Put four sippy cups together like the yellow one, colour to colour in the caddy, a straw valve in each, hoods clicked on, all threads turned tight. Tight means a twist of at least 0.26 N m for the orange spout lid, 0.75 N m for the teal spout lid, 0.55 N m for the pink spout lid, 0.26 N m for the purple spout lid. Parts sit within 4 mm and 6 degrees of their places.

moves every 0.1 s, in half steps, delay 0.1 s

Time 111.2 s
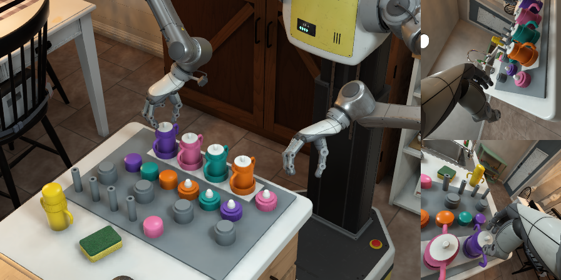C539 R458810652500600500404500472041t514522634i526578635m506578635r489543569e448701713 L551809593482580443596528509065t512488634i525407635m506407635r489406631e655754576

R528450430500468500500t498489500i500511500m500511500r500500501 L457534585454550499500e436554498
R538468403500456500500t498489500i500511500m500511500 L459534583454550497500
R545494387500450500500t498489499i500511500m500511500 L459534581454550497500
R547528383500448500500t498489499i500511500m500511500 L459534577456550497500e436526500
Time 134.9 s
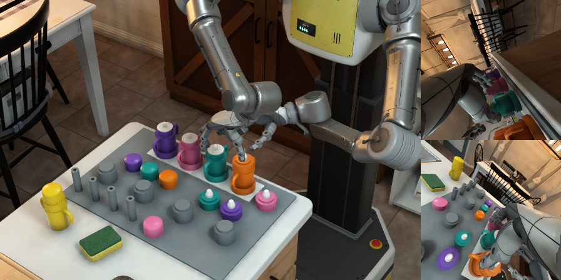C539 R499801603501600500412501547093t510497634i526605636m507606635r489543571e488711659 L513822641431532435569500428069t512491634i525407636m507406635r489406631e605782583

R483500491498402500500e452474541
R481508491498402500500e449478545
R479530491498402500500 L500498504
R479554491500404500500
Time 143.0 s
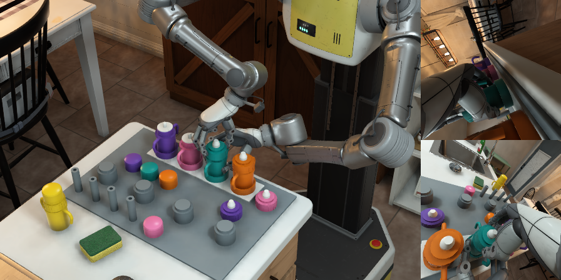C539 R495815625501600499402501482049t513518634i528583635m507582635r489544565e459730680 L495830626431533435569501427050t513482634i524417635m506417635r488417631e601778582

R500498502502606500500t503536490i497482497m500485496 Lt505445477
R500498502502608500500t502528494i498486498m500489497r500501497 Lt505445477
R500498502500608500500t501519497i498490499m500493499r500501497 Lt505445477
R500498502500606500500t501513498i498493499m500496499 Lt505445477
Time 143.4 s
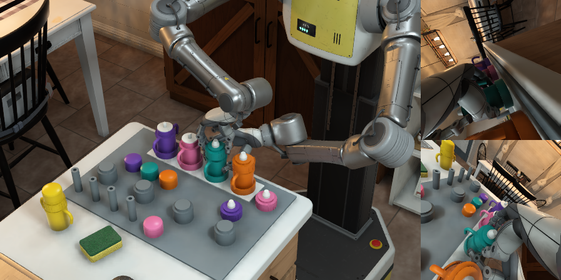C539 R495815625500600500418501558050t513518634i527584636m506583635r489545562e465740673 L495830626431533435569500427050t513482634i525416635m506417635r488417631e601778582

R500498502500606500500t500511498i499495499m500497499r500501499 Lt505445477
R500498502500608500500t501511498i499494499r500501501 Lt505445477
R500498504500608500500t501519497i499490499m500492498r500500502 Lt505445477
R498496504498608500500t503533492i498483497m500485496r500499502 Lt505445477
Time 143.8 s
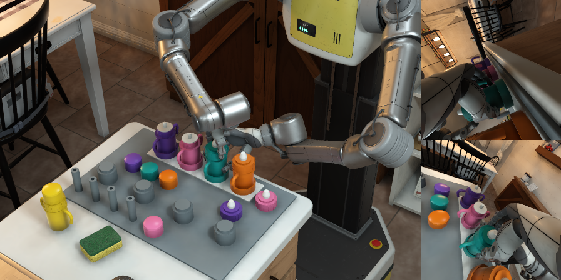C539 R495815625499600500483500599052t513517634i526584635m506584635r489546560e467751673 L495830626431533435569500427050t513482634i525417635m506417635r488417631e601778582

R498496502498608498500t505550482i497474493m500477492 Lt505446477
R498496502498608498500t506554479i497472493m500475491 Lt505446477
R498496504498608498500t505551481i497473493m500477492r500501499 Lt505446477
R500496504500608498500t505546484i497476495m500479493 Lt505446477
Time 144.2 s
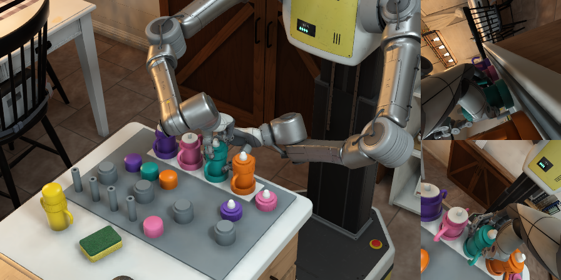C539 R495815625499600500551501586049t513518634i526583635m506582635r489546562e461759682 L495830626431533435568500427049t513482634i525416635m506417635r488417631e601777582

R500496502500608498500t503539488i497480496m500483495r500501498 L502500500t504446477
R500496502498606498500t502531492i498484497m500487496 Lt504446477
R500496502498606498500t501522496i498488498m500491498 Lt504446477
R500496502498608498500t500515498i499492499m500494499 Lt504446477
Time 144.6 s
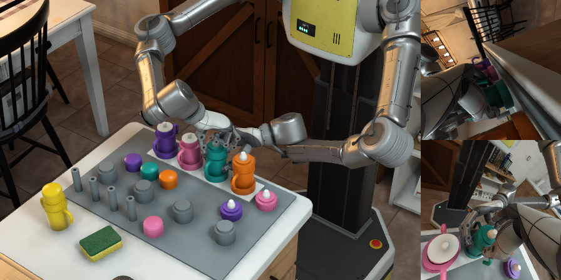C539 R495815625498600500599502515049t513518634i527584636m506583635r489547560e452765699 L495830626431533435568500427049t513482634i525416635m506417635r488417631e601778582

R502496502498602496500t500511498i499494499m500496499 Lt504446477
R502494502496586496500t500511498 Lt504446477
R502494502496566498500t500517497i499490498m500493498r500500501 Lt504446477
R504496500498544498500t501528494i498484497m500486496r500499502 Lt504446477
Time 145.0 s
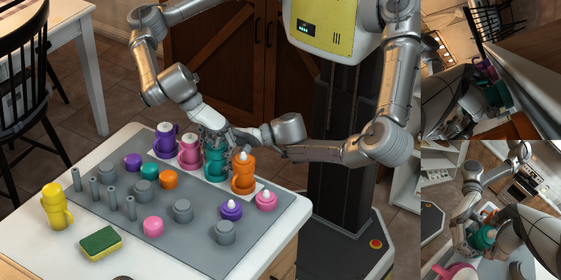C539 R495815625499600500584501445051t513517634i527585636m506584635r489547560e445766716 L495830626431532435569500427049t513482634i525416635m506417635r488417631e601778582

R504494500498526498500t504544486i497476495m500479493 Lt504446477
Rt506553479i496472493m500475491 Lt504446477
R502494500500504500500t505551481m500477492r500500499 Lt504446477
Rt504547483i496475494m500478493r500501499 Lt504446477
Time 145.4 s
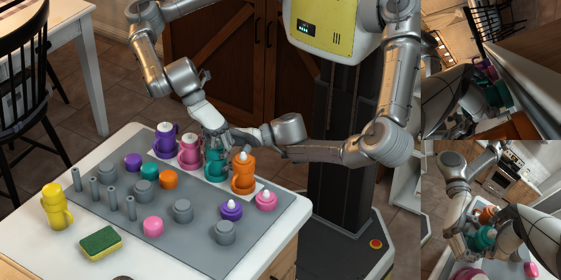C539 R495815625499600500569500428049t513518634i527583635m506582635r489546562e444764720 L495830626431532435569500427049t513482634i525417635m506417635r488417631e601778582

Rt503541487i497479496m500482495 Lt504446477
R502498502t501525495i498488498m500489497 Lt504446477
R504496502500498500500t500504500i500498500m500498500r500499501 Lt504445477
R504494502500494498500t500499500i500500499m500500499 Lt503446477
R502496500500492498500i500501500m500501500 Lt503446477
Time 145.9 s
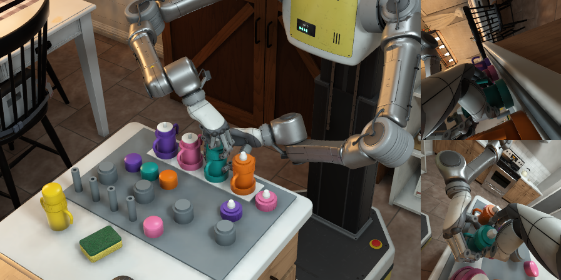C539 R495815625499600500569501428051t513517634i527584636m506583635r489546561e444764720 L495830626431532435569500427049t513482634i524417635m506417635r488417631e601778582

R502496502500484500500t500501500 Lt503446477m501518495
R502496502500464500500t500500499i500501500m500501500 Lt503446477
R504498502500440500500t500497500i500503500m500504500 Lt503446477
R502500500500412500500t499493500i499507500m500508500r500499504 Lt503446477
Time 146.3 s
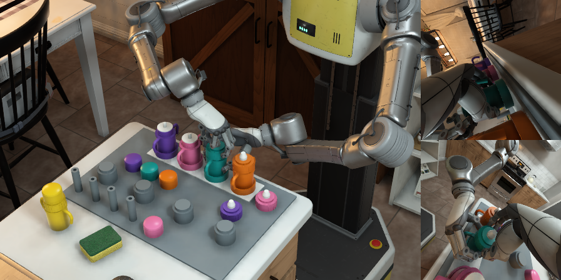C539 R495814625500600500579500439054t513516634i527586636m506585635r489546561e445765718 L495830626431532435569500427049t513482634i525417635m507417635r488417631e601778582

R502500500500394502500t499491500i499508500m501509500r500499506 Lt503446477
R504498500500386502500t499496500i499504500m501505500r500499506 Lt503446477
R504498502502384502500i499500500m500501500r500499505 Lt503446477
R504496502502384502500t500502500i499498500m500498500r500499504 Lt503446477
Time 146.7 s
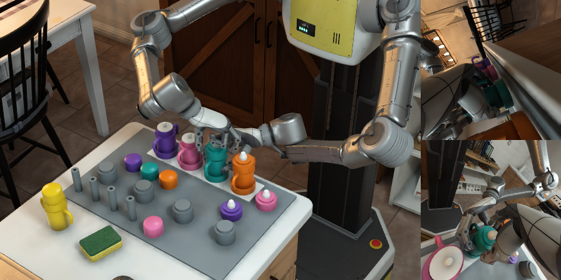C539 R495815625500600499600500509070t512508634i526594635m507594635r489544567e451765701 L495830626431533435569500427049t513482634i525417635m507417635r488417631e601778582

R504496502502384502500e548446403 Lt503446477
R504498502502384504500e546404403 Lt503446477
R502498502500386504500t500501500e546380411 Lt503446477
R498496502500386504500e551384425 Lt503446477
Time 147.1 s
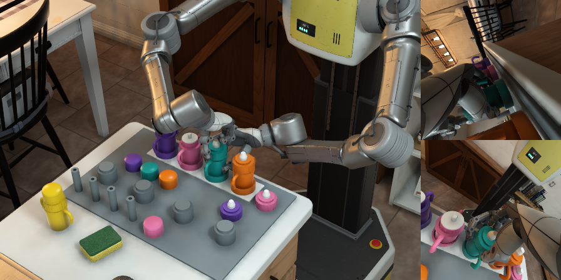C539 R495815625501600499558500582067t512509634i526592635m507592635r489543571e460753681 L495830626431533435569500427049t513482634i525417635m507417635r488417631e601778582

R498496502500384504500e550410439 Lt503446477
R498496502500384502500e547416455 Lt503446477
R498498502500384502500 Lt503446477
R498496502500386502500 Lt503446477
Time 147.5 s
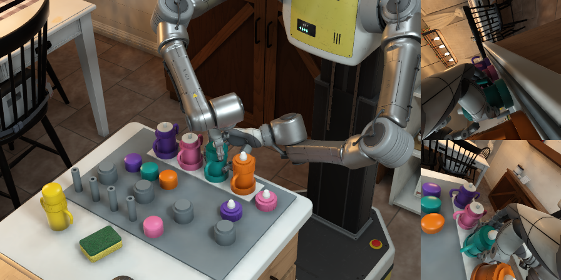C539 R495815625501600499487501599066t512510634i526592635m507592635r489543571e469731669 L495830626431532435569500427049t513482634i525416635m507417635r488417631e601778582

R500498502500386502500 Lt503446477
R498498502500386502500e506446504 Lt503446477m499519494
R500498502500386502500 Lt503446477
R500498502500386502500e478462529 Lt502446477
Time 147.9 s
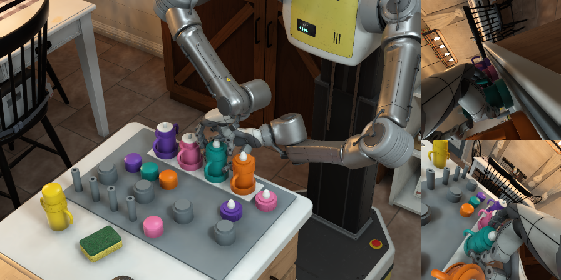C539 R495815625500600500411500545066t512510634i526592635m507592635r489543571e472719668 L495830626431533435569500427049t513482634i525416635m507417635r488417631e601778582

R500498502500386500500 Lt502446477
R500498502500386500500 Lt502446477
R500496502498394500500 Lt502446477
R502496504498412498500 Lt502446477
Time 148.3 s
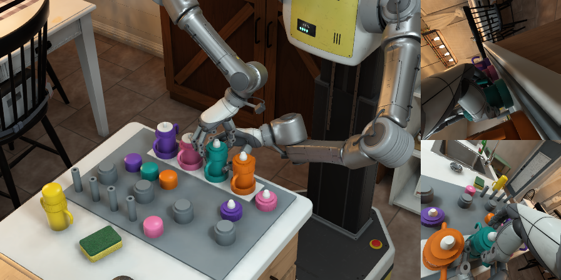C539 R495815625499600501408500461066t512510634i526592635m507592635r489543571e466710676 L495830626431533435569500427049t513482634i525416635m506417635r488417631e601778582

R502498504500434498500 Lt502446477
R500498502498460500500 Lt502446477
R500498500498480500500 Lt502446477
Lt502446477
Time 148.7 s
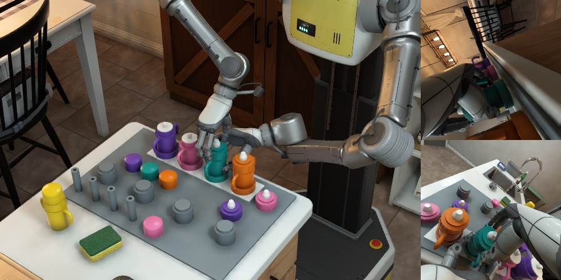C539 R495814625499600500439500421066t512510634i526592635m507592635r489543571e460706685 L495830626431533435569500427049t513482634i525417635m506417635r488417631e601778582

Lt502446477
R502498502500500498500 Lt502446477
Lt502446477
Lt502446477
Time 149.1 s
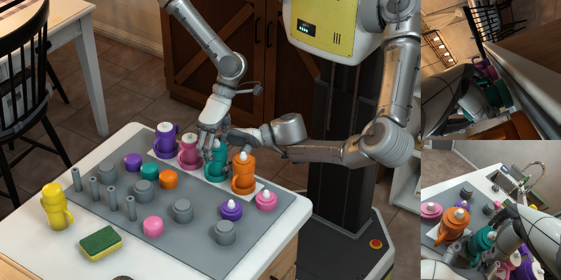C539 R495814625500600500442500419066t512510634i526592635m507592635r489543571e460705686 L495830626431533435569500427049t513482634i525416635m506417635r488417631e601778582

Lt502446477
Lt502446477
R498498502 Lt502446477
Lt502446477
Lt501446477
Lt501446477
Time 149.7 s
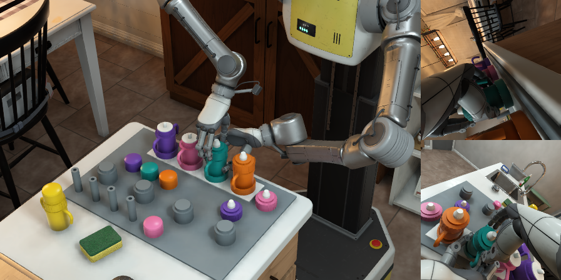C539 R494814625500600500442500419066t512510634i526592635m507592635r489543571e459705687 L495830626431533435569500427049t513482634i525417635m506417635r488417631e601778582

Lt501446477
Ri500499500m500499500 Lt501446477
R504498502500502500500t501504500i500496500m500495500 Lt501446477
R504500502500504500500t501507500i500492500m500492500 Lt501446477
R504500502500506500500t502510500i500490500m500490500 Lt501446477
R504500502500506500500t502511500i500489500m500489500 Lt501446477
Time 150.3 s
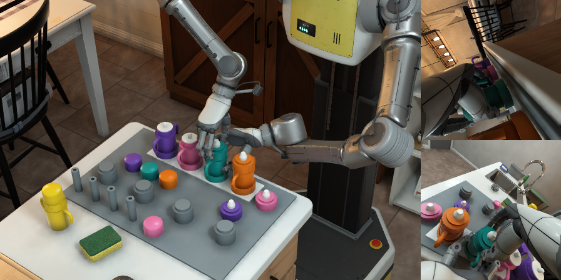C539 R495814625500600500440500420056t513514634i526586636m507586635r489543571e460706686 L495830626431533435569500427049t513482634i525417635m506417635r488417631e601778582

R504500502500508500500t500499500i500496500m500499500 Lt501446477r501507499
R504500502500514500500t501517498i499493499m500493498r500500499 Lt501446477
R502502502500532500500t504539490i498484496m499484494r500500497 Lt501446477
R502502500500552500500t507556478i497474493m499474490e524516462 Lt501446477
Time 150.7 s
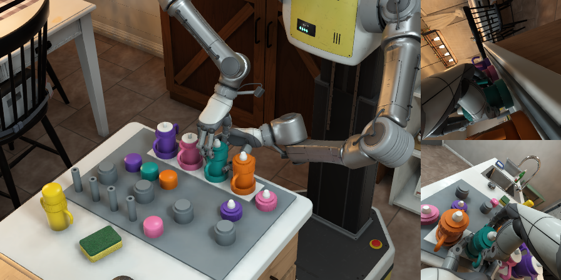C539 R495815625500600500433500426052t513515634i526583636m507583635r489543570e460706685 L496830626431533435569500427049t513482634i525417635m506417635r489417631e601778582

R502500500500576500500t506554478i497473492r500500497 Lt501446477
R502500500500598500500t507555477i497470491m499471489r500500497 Lt501445477r500508499
R502500500500610502500t507554477r500500497 Lt501446477
R502500500500612502500t507554477r500501497 Lt501446477
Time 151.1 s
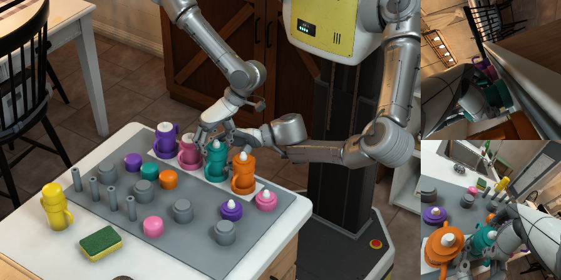C539 R495815625501600500405500468049t513518634i526583635m506583635r489543567e466712676 L495830626431533435569500427050t513482634i525417635m506417635r489417631e601778582

R500500500500612500500t507555477r500501497 Lt501446477
R500500502500612500500t507554477r500501497 Lt501446477
R500500502500612500500t506554477r500501497 Lt501446477
R500500502500614500500t506554477e503550492 Lt501445477
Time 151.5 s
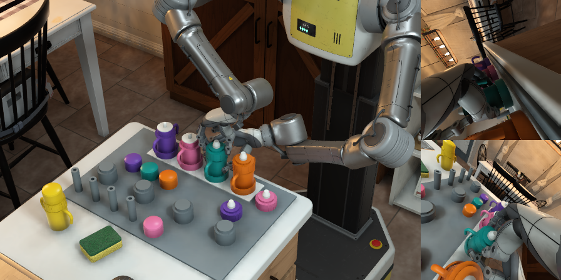C539 R495815625500600500418500557049t513518634i526583635m506582635r489545562e471722668 L496830626431533435569501427050t513483634i525417635m506417635r489418632e601778582

R498500504500614500500t506554477r500501498 Lt501445477
R498500504500612500500t506554477r500502499 Lt501445477
R498502504500612498500t506554477 Lt500446477
R498504504500612498500t506554477 Lt500446477
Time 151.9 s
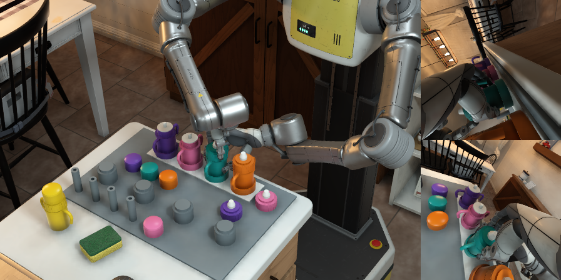C539 R495815625499600500488500599049t513518634i526583635m506582635r489547560e469732669 L496830626431533435569500427050t513483634i525417635m506417635r489417632e601778582

R498506504500598498500t506554477 Lt500446477
R500508504500580498500t506554477 Lt500445477
R500510504500562498500t506554477 Lt500445478i498532491
R500510502502548500500t506554477 Lt500445478
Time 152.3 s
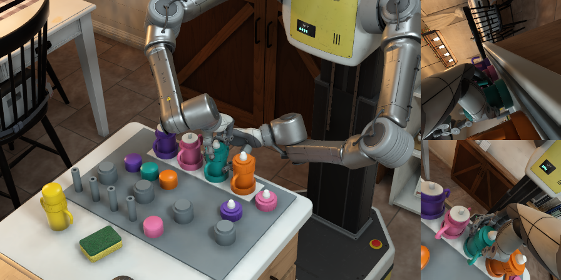C539 R495815625499600499552501586049t513518634i526583635m506582635r489547560e462740676 L496830626431533435569500427050t513483634i525417635m507417635r489417632e601778582

R500512502502542500500t506555477m500472490 Lt500446477
R500510502500540498500t506555477 Lt500445477
R500510504500540498500t506554477 Lt500446478
R498510504500540498500t506554477 Lt500445478
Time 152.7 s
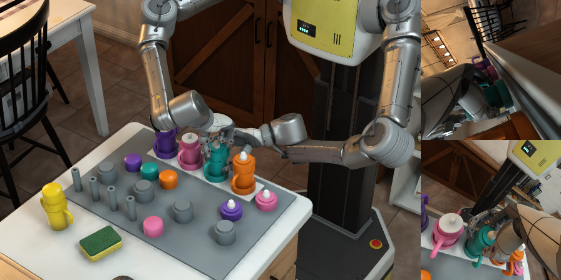C539 R495816625499600500575501566049t513518634i526582635m507582635r489547560e457742682 L496830626431533435569500427049t513483634i526417635m507417635r489417632e601778582

R500510502500540500500t506555477 Lt500445478
R500510504500540500500t505555477 Lt500445478
R500510504500538498500t505555477 Lt500445477
R498510504500538498500t505555477 Lt500446477
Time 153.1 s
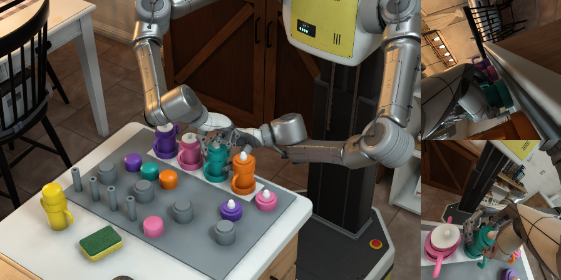C539 R495816625499600500591501541049t513518634i526582635m507582635r489547560e453743689 L496830626431533435569500427049t513483634i526417635m507417635r489417632e601778582

R500510504500540498500t505555477 Lt500445478
R500512504500540498500t505554477 Lt500446478
R500510504500540498500t505555477 Lt500445478
R500510504500540500500t505555477 Lt501445478
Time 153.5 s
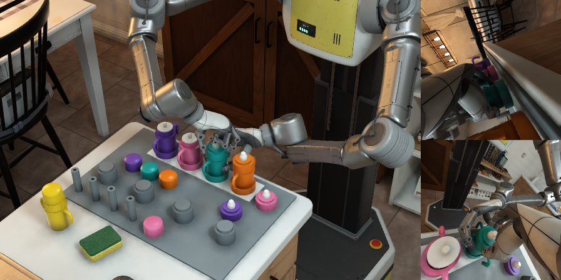C539 R495816625500600500599501514049t513517634i526582635m507582635r489547560e449744696 L495830626431533435568500427049t513483634i526417635m507417635r489417632e601778582

R500510504500540500500t505555477i496471492 Lt501445478
R500510504500540498500t506555477 Lt501445477
R502498502500498500500t506555477 L502498502500500500500t501445477m499518495
Rt506555477 Lt501445477r500508498
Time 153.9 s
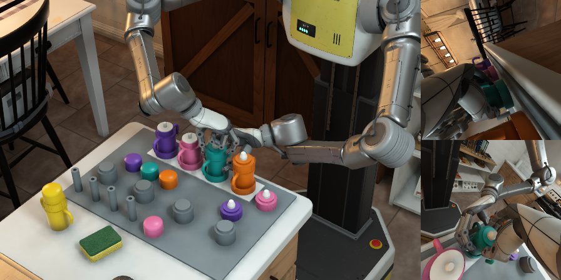C539 R495815625499600500600501491049t513517634i527582635m508582635r489547560e446743702 L495830626430533437567500426050t513483634i527417635m507417635r489417631e601778582

R502500498500494500500t506555477 Lt501445477
Rt506555477 Lt501445477
Rt506555477 Lt501445477
R502500502500504500500t506555477 Lt501445477
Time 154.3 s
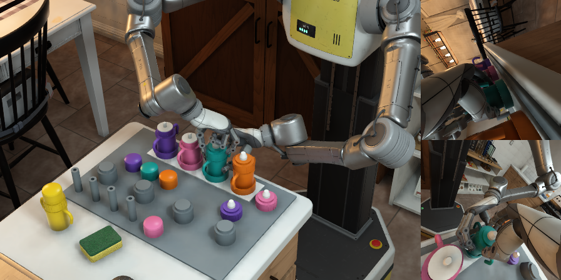C539 R495815625499600500600501499049t513517634i526582635m507582635r489547560e447743700 L495830626430533437567501426049t513483634i526417635m507417635r489417631e601778582

R502500500500516498500t506555477 Lt501445477
R502502500500530498500t506555477 Lt501445477
R502502502500528498500t506555477 Lt501445477
Rt506555477 Lt501445477
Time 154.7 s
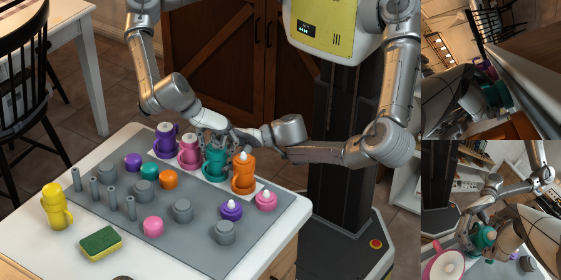C539 R495815625499600500599501487049t513517634i527582635m508582635r489547560e446743702 L495830626429533437567501425050t513483634i527417635m507418635r489418631e602777582

Rt506555477 Lt501444477
Rt506555477 Lt501444477
Rt506555477 Lt501444477
Rt506555477 Lt501444477
Rt505548483i496475494m498476492 Lt501451483i496527493m500514496r500506499
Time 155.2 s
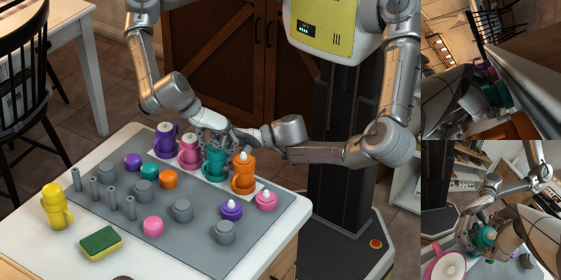C539 R495815625500600500599500486049t513517634i527582635m508582635r489547560e445743703 L495830626429533438566501425050t513484634i527418635m507418635r490418631e602777581

Rt501522496i498489498m499489497 Lt499478496i498511498m500506499r500503500
R502500500t500499500i499500500m500499500 Lt500501500i501500500m499500500r500499500
Ri499501500m500501500 Li501499500m500499500
Lm500499500r500499500
Rt500501500i500501500m500501500 Lt500499500i500499500m500499500r500499500
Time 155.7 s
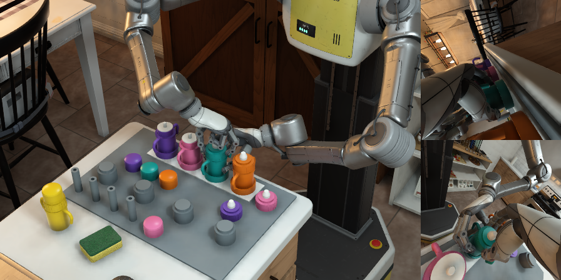C539 R495816625500600500599500484054t513514634i527583635m508584636r489547560e445743703 L495830626430533437567501426054t512486634i527416635m507416635r490416631e602777582

Rt500499500i500502500m500502500 Lt500501499i500498500m500498500r500498500
R502492502t499496500i500506500m500505500r500499502 Lt499504499i499495500m500494500r500494500
R502482502t499494500i499509500m499509500r500497506 L502498502t499507499i498491500m500491500r499491500
R502460502t499493500i499510500m499510500r500497507 L506496506t499506500i498490500m499490500r499489500
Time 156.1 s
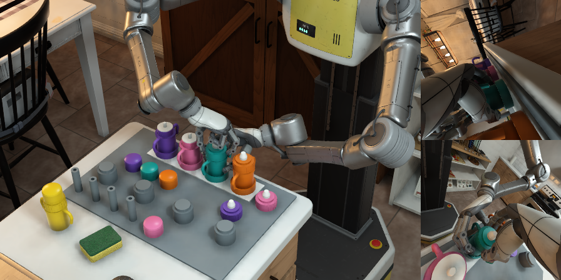C539 R495815625500600500599500483060t512512634i527588636m508588636r489546561e445743704 L495830626430533436568501426061t512489633i527412635m507412635r490412631e601778582

R504442500t499493500i499510500m499510500r500498507 L513492511t500503500i499494500m499494500r499494500
R517438489500492500500t499493500i499510500m499510500r500499505 L528484524t500500501i499499500m500498500r500498500
R534446472500482500500t499492500i499510500m499510500 L541476540i500502500m500501500r500501500e506502500
R559468450500470500500t499493500i500508500m500508500r500500502 L551472545t500499500m500502500r500502500e506502500
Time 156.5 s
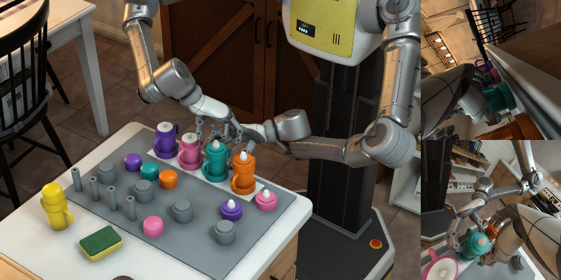C539 R496805624500600500599500485079t511504634i526599636m507599636r489543569e445737703 L498829629430533436568501426073t511493633i525404635m506404635r489404631e602778582

R578492429500460500500t499495500i500503500m500504500 L553472547t500499500i500502500m500502500e508508501
R589524418500456502500m500500499 L549474543t500499500e508512503
R591552418500454502500i500498500 L543476539e504512506
R584570427498456502500m500499500 L524482533e496510506
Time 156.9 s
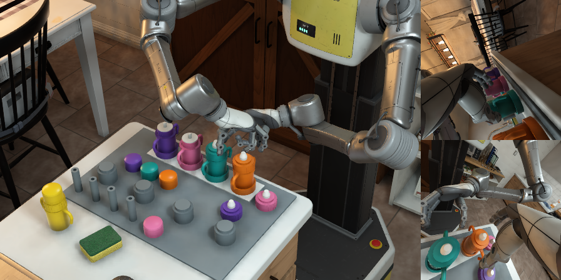C539 R513805608500600500599500517093t510497634i526606636m507606635r489543571e458739681 L510822639430533436568501426069t512492634i525407635m507406635r489406631e604780582

R572578439498462500500 L506490528e487510509
R554572459498474500500 L478498531e467514516
R532558474498484502500 L452504539e447518525
R513536489498492502500 L439504544e438518534
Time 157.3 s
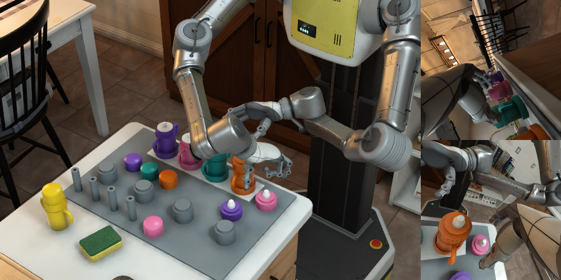C539 R527820595501600501592499540093t510497634i526605636m507605635r489543571e481750661 L509821645430533436568501427069t512492634i525407635m507406635r489406631e600783585

R504518500 L437504546e438516536
R500506502 L446504541500500500500e446512531
R500500502498500500500 L460502533e459508525
L475500520e475502516
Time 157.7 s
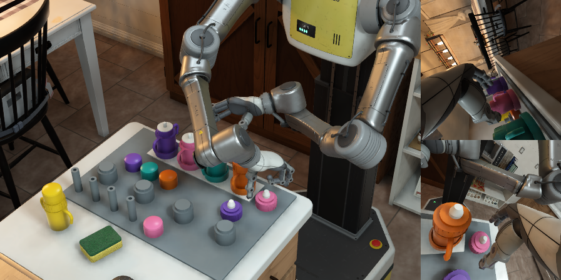C539 R528824594500600501591500542093t510497634i526605636m507605635r489543571e486754659 L496822654431533436568500427069t512491634i525407635m507406635r489406631e587787592

L489500511
hold
L500498502
L500498502
hold
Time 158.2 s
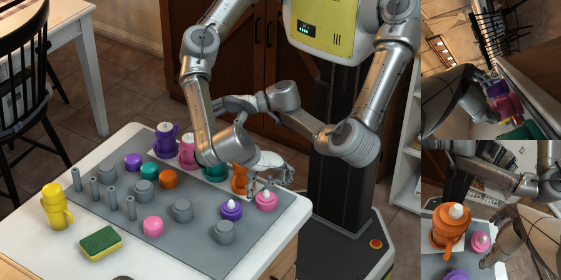C539 R528824594500600500590500543093t510497634i526605636m507605635r489543571e486754659 L494822656431533436568501427069t512491634i525407635m507406635r489406631e584788595

hold
hold
hold
R500498506
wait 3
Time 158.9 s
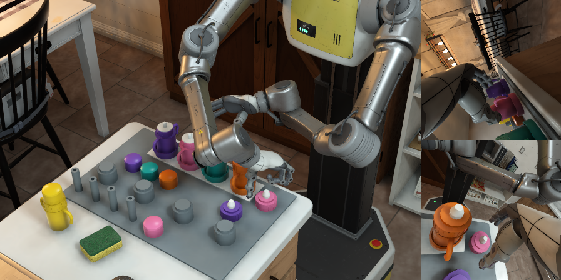C539 R528824594500600500591500542093t510497634i526605636m507605635r489543571e485754659 L494822656431533436568501427069t512491634i525407635m507406635r489406631e584788595

R502512504t500502500i500498500m500498500 L496500498
R502526506500498500500t501505500i500494500m500494500 L492504493
R502538506t501508500i500492500m500491500 L483508485
R500544504t502510500i500490500m500489500 L475510480498498500500
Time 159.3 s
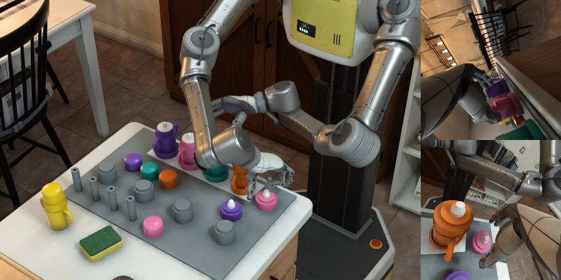C539 R528827595500600500590500543088t510499634i526602636m507603635r489543571e486756659 L493823655431533436568501427069t512491634i525407635m507406635r489406631e584787595

R500538504t502510500i500490500m500489500 L475510480
R500524502t502510500i500489500m500489500 L479508483e496490496
R500512504t502510500i500489500m500489500 L479510481e498488494
Rt502510500i500494500m500495500 L474512476e498490494
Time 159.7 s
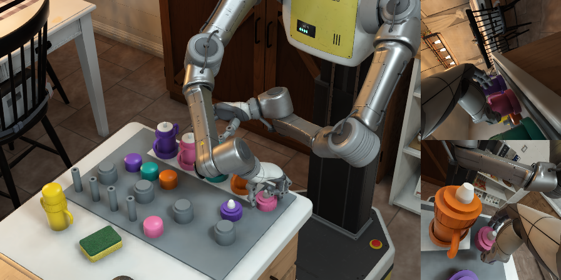C539 R528835595500600500590500543062t512511634i526589636m507589636r489543571e489761659 L487825650431532435569500427069t512491634i525407635m507406635r489406631e583786594

Rt500503500i500499500m500495500 L468514472e498490494
Rt501518497i499491498m500491497r500500499 L466514470e498492496
R500498502t503538490i498479496m499481494r500500497 L470512472e498494498
R502496502t506554479i497471492m499473489 L477508479e498494498
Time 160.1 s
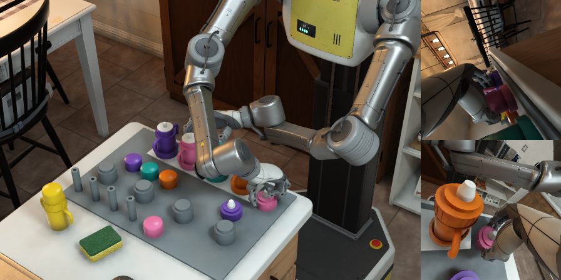C539 R528836595500600500590500543053t513515634i526584636m507584636r489543571e489761659 L481829644431532435569500427069t512491634i525407635m507406635r489406631e583785594

R502488504t506553480i497472493m499474491r500500497 L487504489e498496498
R502474504t506554478i497469492m500471490r500500497 L494502496
R500448504t506553479r500500497
R500422504t505549482i496472493m500474491r500500497 L500498502
